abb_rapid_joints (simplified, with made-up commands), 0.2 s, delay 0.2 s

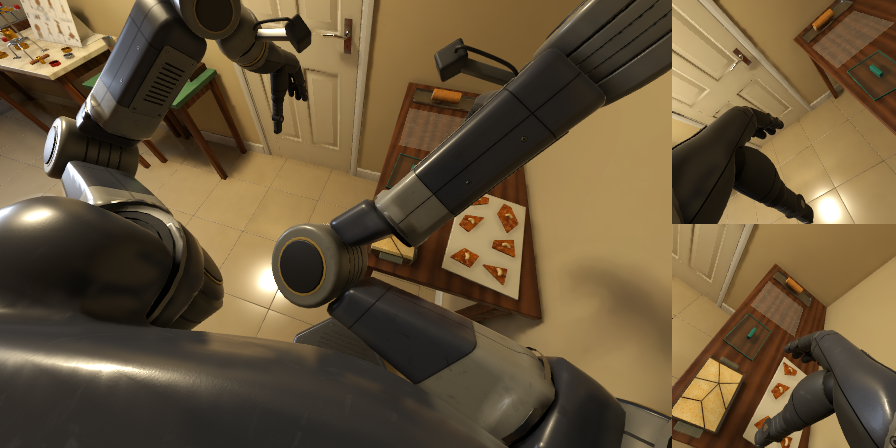R joints -68 86 51 107 -75 -98 -31, 460 -87 516, 0 0 -100, 100 0 0, 96, tips 15 -12 123, 21 106 124, 4 106 125, -13 107 122, -28 104 102. L joints 60 87 -53 107 71 -98 38, 477 260 512, 0 0 -100, -100 0 0, 96, tips 15 12 123, 21 -106 124, 4 -106 125, -13 -107 122, -28 -104 102. Torso joints 684. Base. Head 20 60. Camera 94 18 799, 47 17 -87, 34 -94 0
T_ROB_R: MoveAbsJ [-67.7,85.9,51.2,107.2,-75.1,-97.9,-31.3], v10, fine, tool0;
T_ROB_R: g_MoveTo 96.0;
T_ROB_R: Set_thumb [14.9,-12.0,123.1];
T_ROB_R: Set_index [21.1,105.6,124.2];
T_ROB_R: Set_middle [3.9,106.3,125.3];
T_ROB_R: Set_ring [-12.5,106.7,121.6];
T_ROB_R: Set_little [-28.1,104.4,102.2];
T_ROB_L: MoveAbsJ [59.9,86.6,-53.4,107.2,71.2,-98.4,38.1], v10, fine, tool0;
T_ROB_L: g_MoveTo 96.0;
T_ROB_L: Set_thumb [15.1,12.0,123.1];
T_ROB_L: Set_index [21.1,-105.7,124.2];
T_ROB_L: Set_middle [4.0,-106.2,125.3];
T_ROB_L: Set_ring [-12.5,-106.9,121.6];
T_ROB_L: Set_little [-28.1,-104.4,102.2];
Set_torso [683.6];
Set_base [0.0,0.0,0.0];
Set_head [20.0,60.0];

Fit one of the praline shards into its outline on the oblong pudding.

T_ROB_R: MoveAbsJ [-67.7,85.9,51.1,107.2,-75.1,-97.9,-31.4], v20, fine, tool0;
T_ROB_L: MoveAbsJ [59.9,86.6,-53.4,107.2,71.2,-98.4,38.2], v80, fine, tool0;
Set_base [3.8,39.1,-5.1];
Set_head [20.1,59.9];
